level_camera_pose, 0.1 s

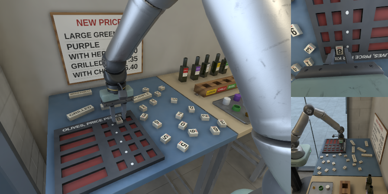R -96 377 488, 0 100 0, -89 0 -46, 30. Base. Camera 413, 1 50 86, 100 -2 0
R476594372500600500411500454030 B500500500

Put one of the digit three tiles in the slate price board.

R480590374500600500417500444030
